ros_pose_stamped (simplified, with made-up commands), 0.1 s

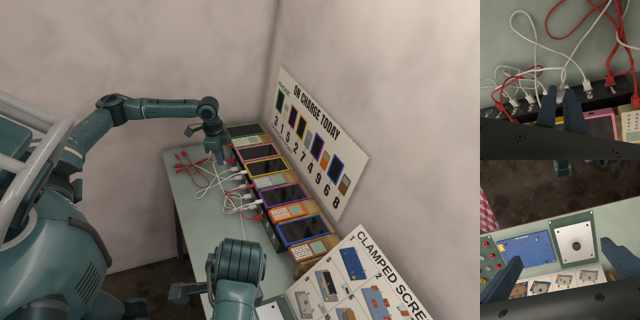R 362 -206 268, 0 0 -100, 0 100 0, 110. L 528 371 118, 21 -13 -97, 54 84 0, 11. Base. Camera 257 -405 866, 30 68 -67, 94 -33 9
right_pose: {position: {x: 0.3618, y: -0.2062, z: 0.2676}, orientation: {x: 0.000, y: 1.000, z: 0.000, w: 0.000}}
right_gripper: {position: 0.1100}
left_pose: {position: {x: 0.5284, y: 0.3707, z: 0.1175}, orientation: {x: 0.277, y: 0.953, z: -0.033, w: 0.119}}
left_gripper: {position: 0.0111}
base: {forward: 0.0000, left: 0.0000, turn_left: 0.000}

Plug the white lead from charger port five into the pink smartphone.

right_pose: {position: {x: 0.3619, y: -0.2063, z: 0.2676}, orientation: {x: 0.000, y: 1.000, z: 0.000, w: 0.000}}
left_pose: {position: {x: 0.5536, y: 0.3923, z: 0.1115}, orientation: {x: 0.086, y: 0.989, z: -0.009, w: 0.123}}
left_gripper: {position: 0.0000}
base: {forward: 0.0001, left: 0.0000, turn_left: 0.000}
